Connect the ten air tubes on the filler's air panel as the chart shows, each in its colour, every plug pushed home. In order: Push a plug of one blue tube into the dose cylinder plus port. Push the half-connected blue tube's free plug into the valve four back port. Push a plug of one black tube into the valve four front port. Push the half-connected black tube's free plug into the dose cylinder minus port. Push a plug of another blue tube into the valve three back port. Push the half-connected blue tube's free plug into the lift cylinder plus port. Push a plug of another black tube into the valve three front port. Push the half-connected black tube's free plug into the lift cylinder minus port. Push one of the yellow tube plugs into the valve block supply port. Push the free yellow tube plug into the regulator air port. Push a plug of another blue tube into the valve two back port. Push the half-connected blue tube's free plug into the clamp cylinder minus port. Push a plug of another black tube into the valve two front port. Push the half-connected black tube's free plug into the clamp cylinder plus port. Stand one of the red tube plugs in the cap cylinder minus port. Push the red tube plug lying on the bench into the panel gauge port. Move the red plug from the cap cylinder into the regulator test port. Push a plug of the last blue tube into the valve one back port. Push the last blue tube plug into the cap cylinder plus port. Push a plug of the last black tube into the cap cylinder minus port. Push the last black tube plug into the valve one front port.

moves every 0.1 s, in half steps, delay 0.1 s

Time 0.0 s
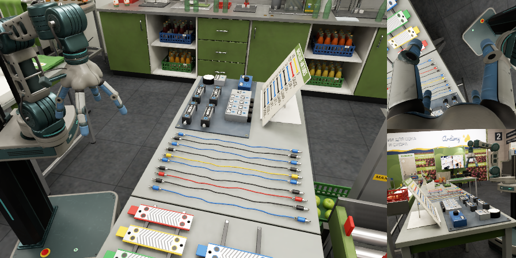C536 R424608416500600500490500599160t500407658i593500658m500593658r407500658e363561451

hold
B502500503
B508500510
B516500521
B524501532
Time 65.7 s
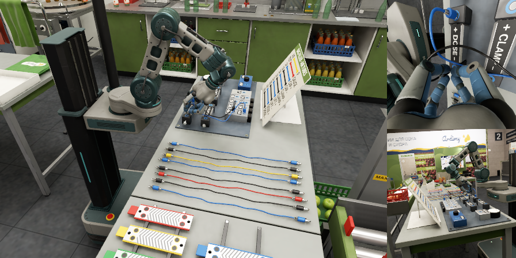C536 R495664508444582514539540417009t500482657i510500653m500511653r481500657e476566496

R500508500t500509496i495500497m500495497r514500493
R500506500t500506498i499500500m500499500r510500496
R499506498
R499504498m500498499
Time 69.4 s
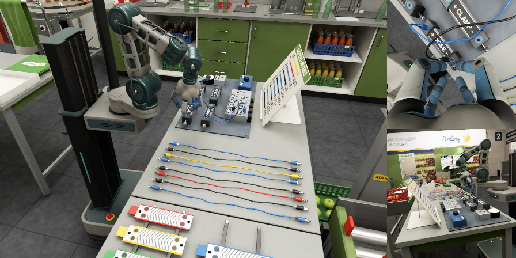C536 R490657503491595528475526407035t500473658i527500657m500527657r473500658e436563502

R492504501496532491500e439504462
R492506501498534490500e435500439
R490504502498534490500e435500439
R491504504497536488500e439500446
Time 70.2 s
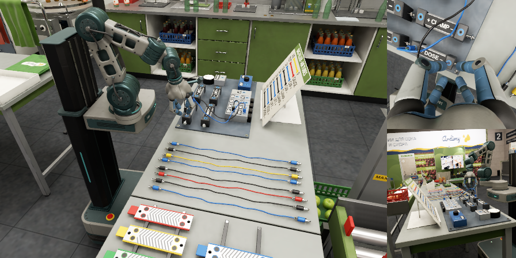C536 R488659504521596520434528431035t500473658i527500657m500527657r473500658e412563483

R496502502499524492500
hold
R500500500
R503500501500500500500
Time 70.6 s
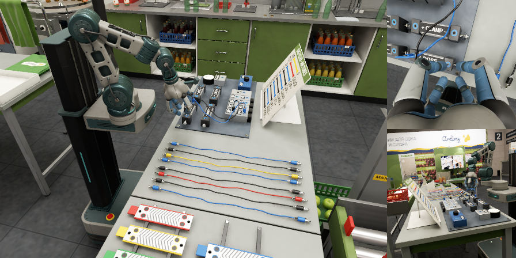C536 R488659504525595517429530436035t500473658i527500657m500527657r473500658e409563481

hold
hold
R501510508
R504518518
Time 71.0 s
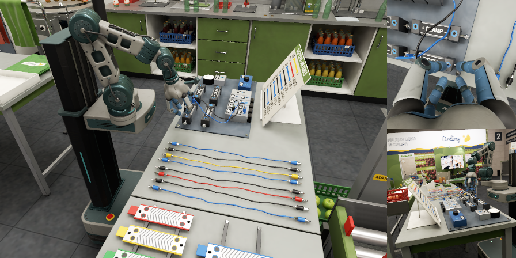C536 R488660504525595517429530436035t500473658i527500657m500527657r473500658e410563480

R505522522
R507522521
R506518519
R504514514
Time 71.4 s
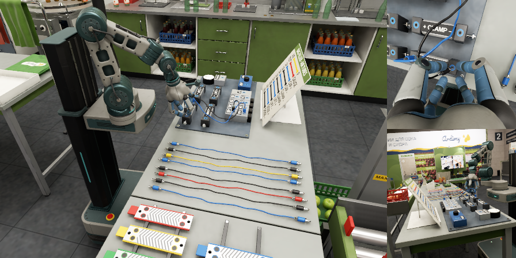C536 R489665509525595517429530436035t500473658i527500657m500527657r473500658e416562480

R501506508
R501502502
hold
Rt500506500i494500500m500494500r506500500
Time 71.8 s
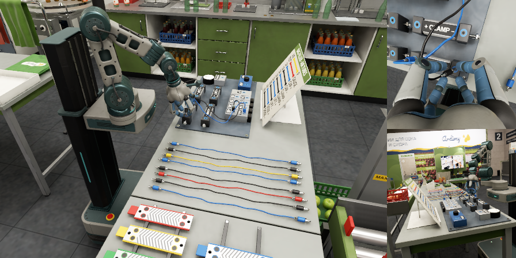C536 R490666510525595517429530436035t500473658i527500657m500527657r473500658e418562481

Rt500503499i498500499m500497499r503500499
Rt500508497i488500495m500488495r513500495
Rt500505500i496500500m500495500r505500500
Rt500503501i498500501m500498501r503500501
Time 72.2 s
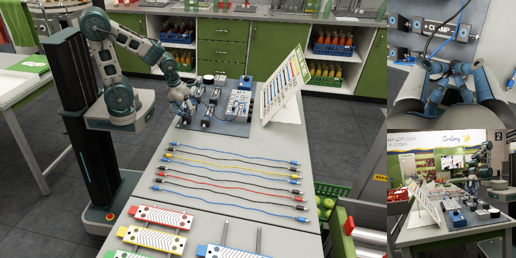C536 R490666510525595517429530436019t500480656i519500655m500518655r482500655e418562481

Rt500496502i501500503m500506503r500500503
Ri498500501m500505501r502500501
Rt500496500i496500500
Rt500508497i492500496m500490496r509500496
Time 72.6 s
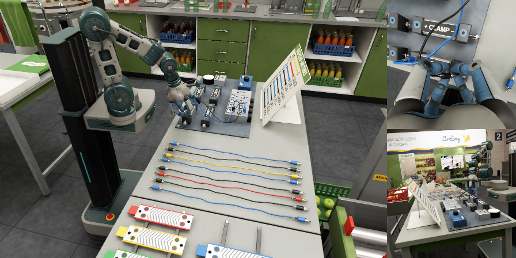C536 R490666510525595517429530436028t500476658i518500657m500523658r482500658e418562481

Rt500516493i483500490m500478490r518500489
Rt500505500i500500501m500496500r500500501
Rt500498502i505500502m500506502r496500502
Rt500501500i494500498m500495498r506500498
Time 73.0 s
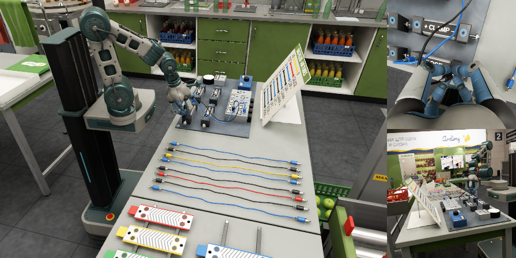C536 R490666510525595517429530436015t500483656i516500656m500517656r486500656e418562481

Rt500511493i481500489m500481489r520500488
Rt500516490i473500484m500473484r527500483
Rt500513492i476500485m500477486r523500485
Rr522500485
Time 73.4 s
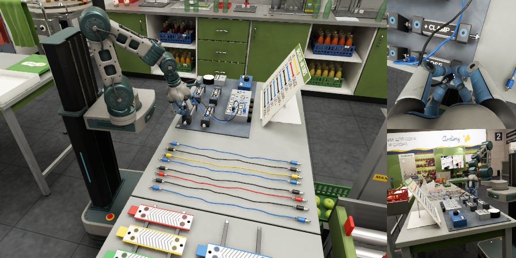C536 R490666510525595517429530436006t500488653i513500655m500513654r491500654e418562481

Rt500506497i483500490m500485492r515500491
hold
Ri483500491
hold
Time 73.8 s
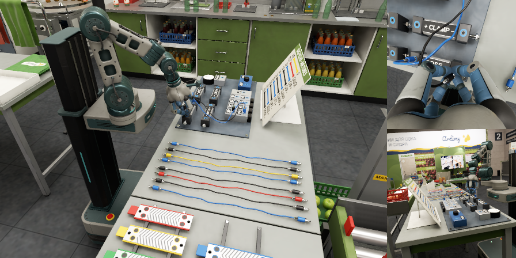C536 R490666510525595517429530436007t500488653i514500655m500514655r490500655e418562481

R498496496498502501500t500506497i484500491m500486492r514500492
R497484484497506503500t500505498i485500492m500487493
R494476472495512509500r513500493e484496507
R495476465491522513500i486500492m500488493r512500493e496496511
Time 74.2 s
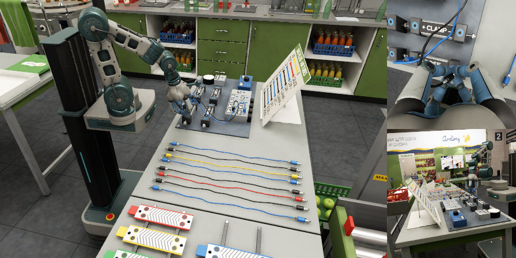C536 R489663506523596514425526439007t500488654i514500656m500514655r490500655e415561481

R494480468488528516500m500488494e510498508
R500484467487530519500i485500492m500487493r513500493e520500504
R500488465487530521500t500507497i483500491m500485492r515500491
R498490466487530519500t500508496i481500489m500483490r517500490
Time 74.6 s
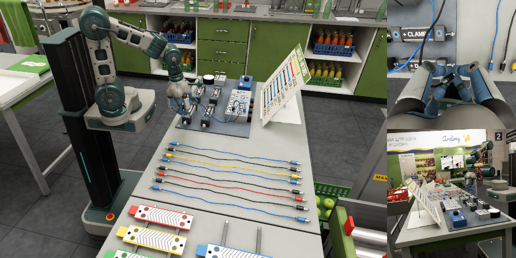C536 R488659498511599501411510455007t500488654i514500656m500514655r490500655e419561482

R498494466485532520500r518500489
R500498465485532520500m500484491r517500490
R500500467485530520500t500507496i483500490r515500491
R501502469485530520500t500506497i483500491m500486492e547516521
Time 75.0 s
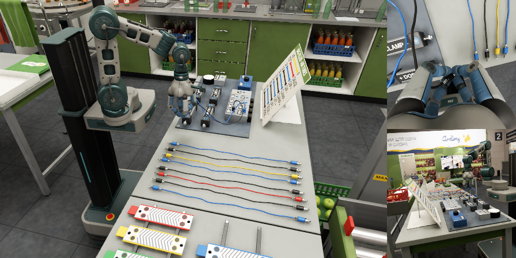C536 R487658491496599490403493477007t500488654i514500656m500513655r490500655e427561484

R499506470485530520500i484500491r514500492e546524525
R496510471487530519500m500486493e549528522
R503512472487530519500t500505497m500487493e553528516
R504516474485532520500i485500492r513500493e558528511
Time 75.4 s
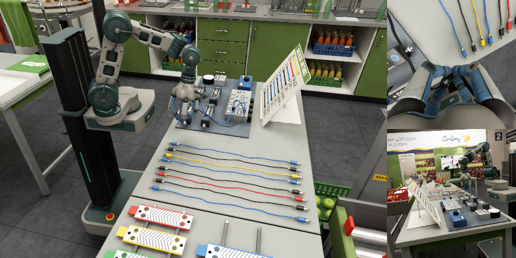C536 R487660484478596483403477501006t500488654i514500656m500513655r491500655e437567488

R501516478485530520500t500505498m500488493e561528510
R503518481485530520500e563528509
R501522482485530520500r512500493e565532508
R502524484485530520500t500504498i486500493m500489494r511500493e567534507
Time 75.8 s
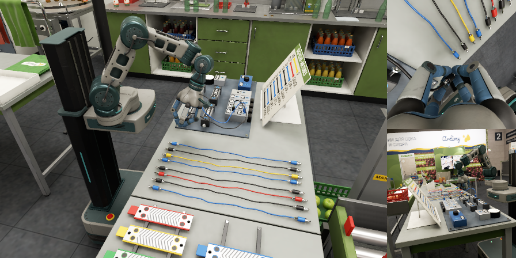C536 R487664480460589480410465526006t500488655i514500656m500513655r490500655e451573490

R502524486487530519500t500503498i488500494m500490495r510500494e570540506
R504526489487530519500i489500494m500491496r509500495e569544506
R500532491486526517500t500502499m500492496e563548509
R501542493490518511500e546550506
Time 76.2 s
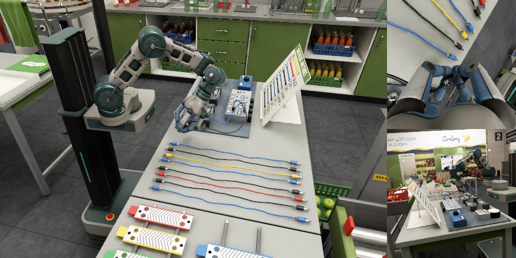C536 R487669477444581483424457548007t500488654i514500656m500514655r490500655e465583491

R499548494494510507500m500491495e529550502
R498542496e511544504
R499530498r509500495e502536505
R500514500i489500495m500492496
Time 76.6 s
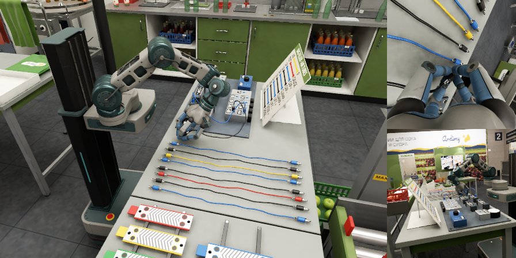C536 R487678476440579483427456553007t500487655i514500656m500514655r490500655e469592492

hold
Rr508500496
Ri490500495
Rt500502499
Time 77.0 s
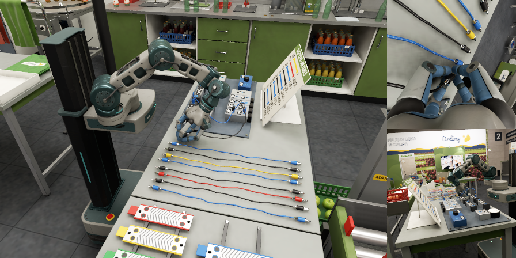C536 R487678476441579483427456553007t500487655i514500656m500514655r490500656e469593492

Rt500501500i494500497m500495498r505500498
R500498500t500501500i499500500m500499500r501500500
R500496500t500498500i502500500m500502500r498500500
R500496500t500497500i503500500m500503500r497500500
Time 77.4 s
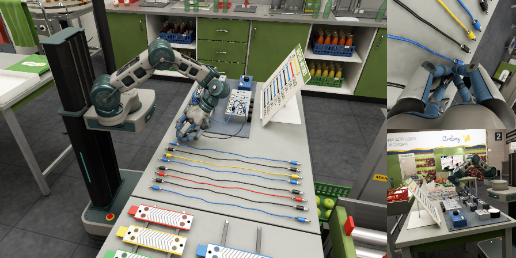C536 R487678476441579483427456553009t500487655i515500657m500515656r489500656e469593492

R500496500t500500499i500500499m500500499r500500499e503504503
R500496500t500499500i501500500m500501500r498500500e503504503
R500488500t500492501i509500500m500509500r488500500e505496502
R498466501t500489502i511500501m500510501r487500501e502480504
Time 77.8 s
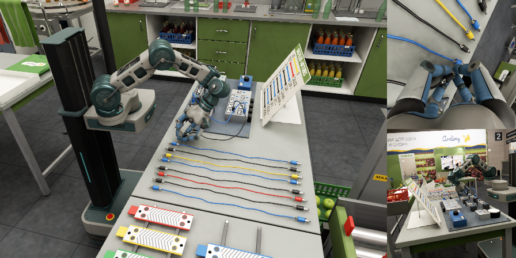C536 R487677476441579483427456553015t500483655i518500657m500518656r485500656e470593493

R500448504500496500500r488500501
R499442513501486497500t500495501m500505501
R498448521501478497500i501500500
R495460524501474497500
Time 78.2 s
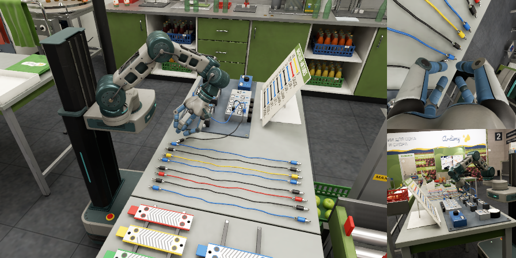C536 R486665479444580479422458546033t500474657i527500658m500526657r474500657e467583495

R496472526501474497500
R496482526501478497500t500499501
R496488521501484497500
R499494512t500499500
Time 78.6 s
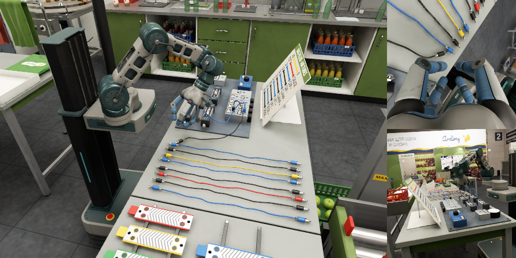C536 R486661483451582471414460532035t500473658i527500658m500527657r473500657e462579499

hold
hold
hold
R501512482495496509500
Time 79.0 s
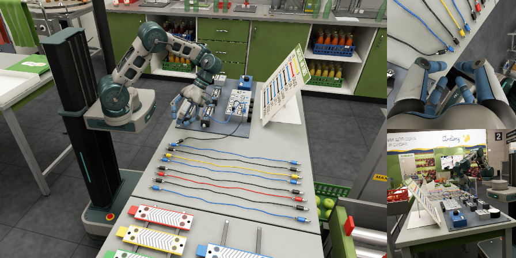C536 R486660484451582471414459531035t500473657i527500658m500527657r473500657e462578499

R502524466489494520500
R503536463484492527500
R502542471482490528500
R497548479485492520500
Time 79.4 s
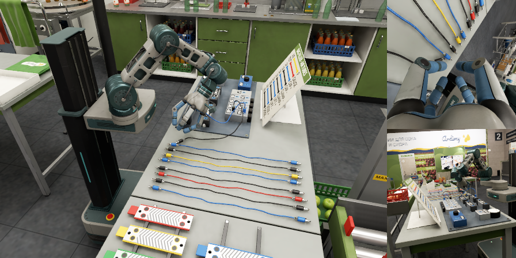C536 R486667477439569460420448531035t500473657i527500657m500527657r473500657e476584502

R496552486492496510500
R494544492
R497532497t500505500i495500500m500495500r504500500
R500522500t500510500m500491500
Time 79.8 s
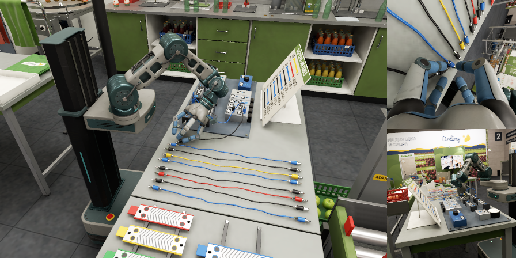C536 R485676474437564456423446532034t500473657i526500657m500526657r474500657e480591503

R500514500t500504500i495500500m500496500r504500500
R500512500t500505500i495500500m500496500r504500500
R502512499t500501499i497500499m500498499r501500500
R501512497t500505498i491500495m500491496r507500497
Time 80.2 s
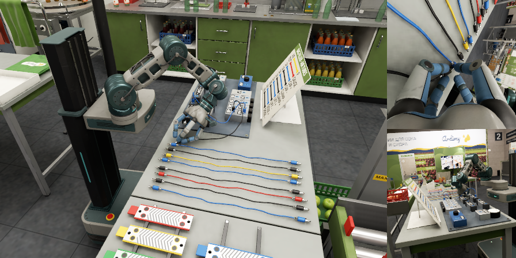C536 R485678475437564456422446532020t500481657i520500657m500520657r480500656e480593503

Rt500509495i485500491m500484492r513500493
R501506497t500511495i484500491m500484491r515500492
R501486497i489500494m500489494
R501466497i493500497m500493496
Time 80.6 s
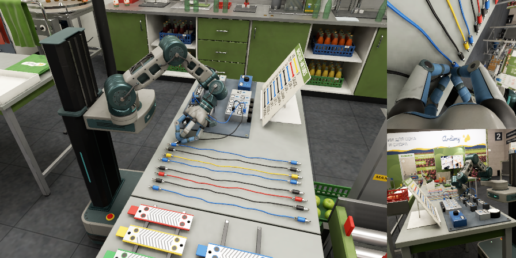C536 R485677474437564456422446532008t500482656i510500652m500510652r481500655e480592503

R500470500t500508496i496500498m500496498r513500494
R499488503t500506497i498500499m500498499r511500495
Rt500504498i499500500m500499500r510500496
Rt500502500i503500502m500503502r506500498
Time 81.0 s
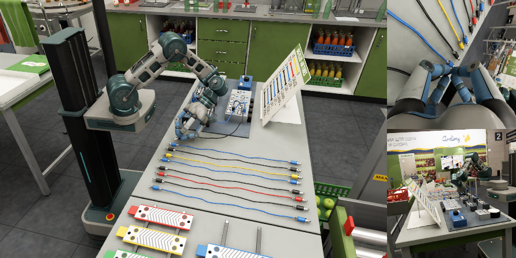C536 R485674475437565456422446532009t500483655i511500652m500511652r479500656e479589503

Rr507500497
hold
hold
hold
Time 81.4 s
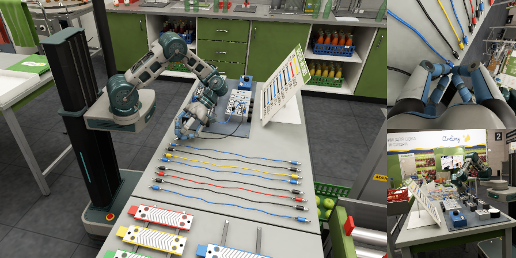C536 R485674475437564456422446532012t500482657i514500654m500513654r479500657e480589503

hold
hold
R499476498503500497500
R497450497506496493500
R492426497511486486500
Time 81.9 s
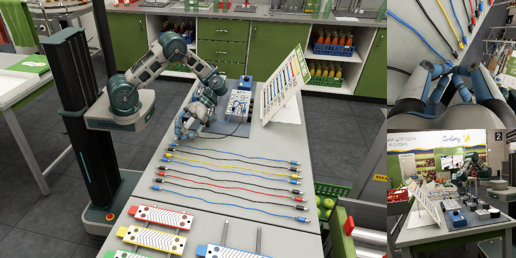C536 R485670474438566457421447531012t500482657i514500654m500513654r479500657e477585502

R487412495517476479500t500505497i497500498m500497498r510501495
R474416496523466474500t500506497i495500497m500495497r512501494
R466432498529460472500t500507496i493500496m500493496r514501493
R460454505533458472500t500508496i493500496m500493496r516501492
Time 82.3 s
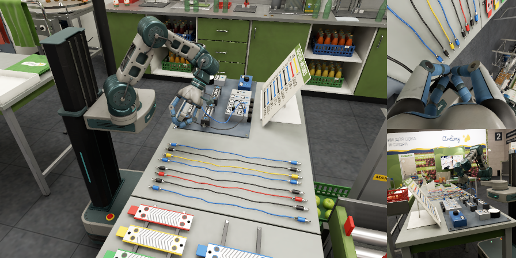C536 R482654474460581458409458506009t500483656i512500653m500511653r479500656e449568494

R463472515536458473500t500509495i492500495m500492495r518501490
R468486526541462475500i491500495m500491495r519501490
R474494534546464475500r519501490
R483498540551468477500r519501490
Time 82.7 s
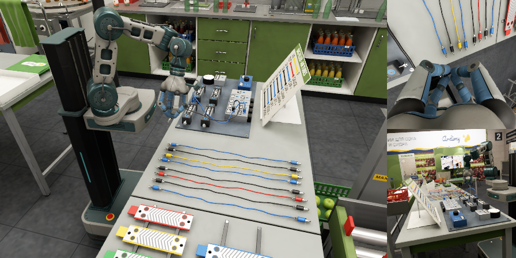C536 R475649478487596474407479469007t500484655i510500652m500510652r480500656e415562487

R492500550556472479500
R503500556559480480500
R511502559562488481500r519501490
R520504559562496483500r519501490
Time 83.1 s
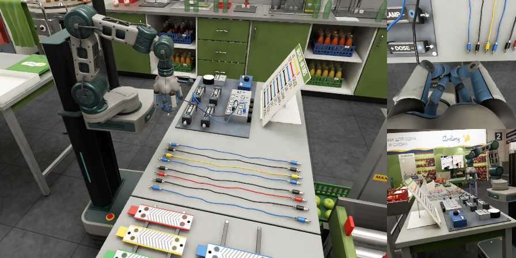C536 R474649490504599512414509450007t500484655i510500652m500509652r480500656e404562487

R528506558560500486500t500509496r518500491
R529506550553500487500
R527508541546502490500
R521512528538502492500
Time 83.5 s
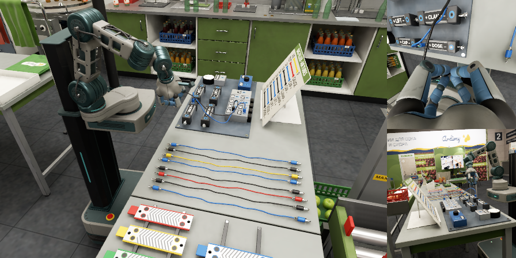C536 R479649503512586549417536457006t500484655i510500652m500509652r480500656e413564481

R517514514530502493500
R509510505
R503504501506500499500t500505498i498500499m500498499r512500495
Rt500501499i503500501m500503501r506500497
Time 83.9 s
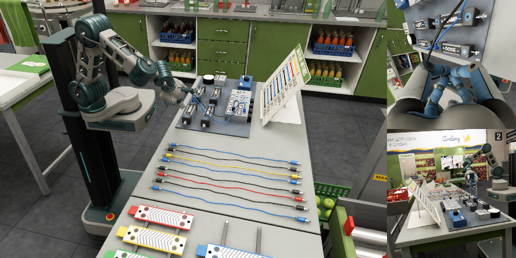C536 R482651507516577562418546465006t500484655i510500652m500509652r480500656e417567477

R502502499r507500497
R505504498t500502499i501500501
R524512494m500499500r508500496
R543522489t500504499i499500500
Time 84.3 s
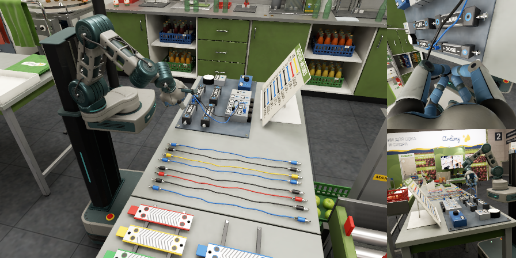C536 R483652507516576563418546465011t500483656i513500653m500512653r479500656e420567476

R543540489
R531550491
R514546496499502498500t500505497i497500498m500497498r511500495
R505536498t500506497i495500497m500495497r513500494
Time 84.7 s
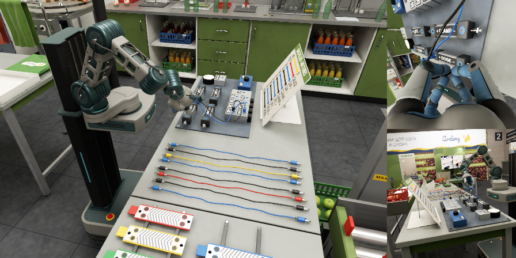C536 R491660505515576563418546465010t500483656i513500653m500512653r479500656e429571472

R500524500t500508496i493500496m500493496r515500493
R500512500t500506497i496500498m500496498r513500494
R500508500t500502499i501500501m500501501r508500497
R500506500
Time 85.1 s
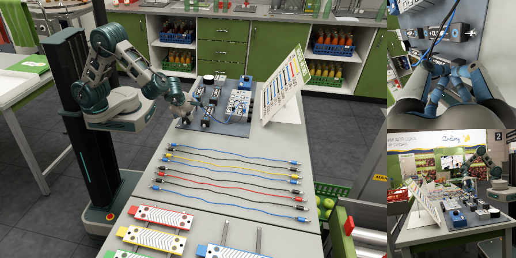C536 R491665504516576563418546465007t500484655i511500652m500510652r479500656e430572471

R500506500
R500506500
R500506500
R500506500t500504499i498500499m500499499r510500496
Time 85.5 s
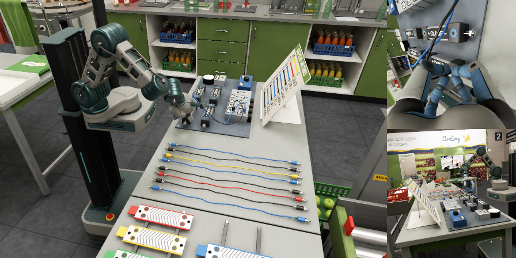C536 R491666505516576563418546465010t500483656i513500654m500512653r479500657e431573471

Rt500505498i496500498m500496498r512500495
Rt500507496i494500496m500494496r514500493
Rt500508495i492500495m500492495r516500491
Rt500510495i491500494m500491494r518500490
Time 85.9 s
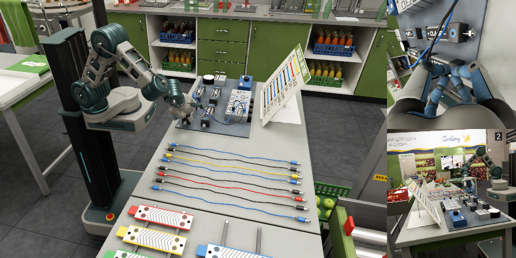C536 R491666504516576563419546465007t500484655i511500652m500510652r479500656e431573471

Rt500511495i489500494m500489494r521500489
R500504500t500515492i484500490m500484490r526500485
R500506500t500518490i479500486m500480486r531500481
R500508500m500480486
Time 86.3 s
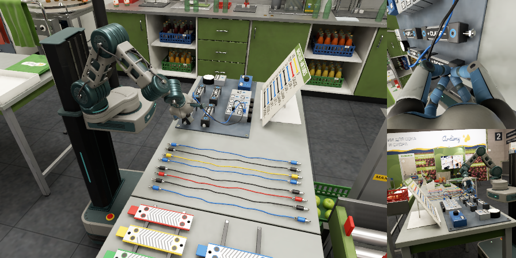C536 R491666504516576563419546465005t500485655i510500652m500509651r480500656e431573471

R498508501t500517490
R499506503496500502500r531500480
R501504502489500505500e492496517
R501502502483500506500t500516491i481500487m500481487r530500481
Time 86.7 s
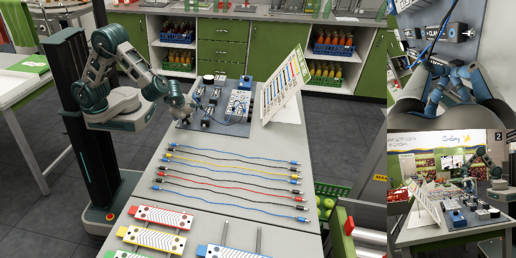C536 R491667505516577562418546464003t500486654i509500652m500508651r480500656e430572472

R501502502481500506500t500509495i489500494m500490494r522500489
R500502504476500506500t500498501i504500503m500505503r507500498
R500498504469500509500t500492503i512500505m500513505r499500501
R498496505463500510500t500492503i512500505m500513505r498500501
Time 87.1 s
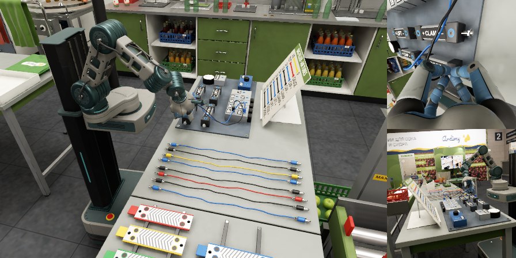C536 R491666505513586549417536458008t500484655i512500653m500511653r479500657e427569478

R501494506461500511500t500492503i509500503r499500501
R501490508465500509500
hold
R501496502492502501500
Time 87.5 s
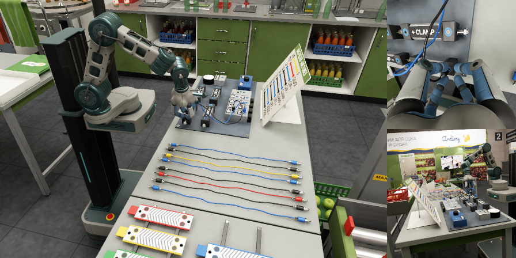C536 R491665505507596527415520451027t500476658i522500657m500522657r477500658e425566484

hold
Rt500505500i496500501m500496501r501500500
Rt500506499i496500500m500496500
Rt500506499i495500500m500495500
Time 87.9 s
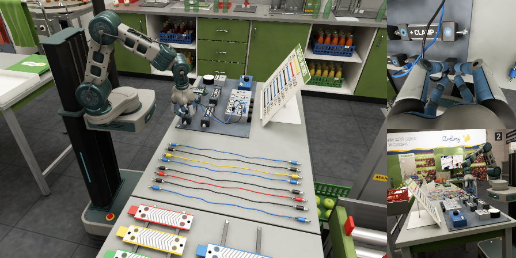C536 R491665505507597525415519451024t500478658i521500658m500521658r477500658e425566484

Rt500507497i491500496m500491496r511500496
Rt500515492i479500488m500479488r524500487
Rt500523487i470500480m500470480r535500478
R499502498
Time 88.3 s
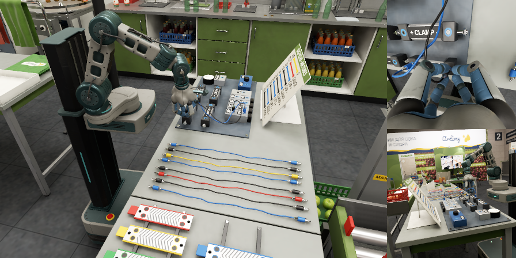C536 R491665505507597525415519451009t500482657i510500653m500510653r480500657e425566484

R500506500t500521488r534500479
R500510500i478500485m500479485
R500512500t500519489i479500485r533500479
R500514500
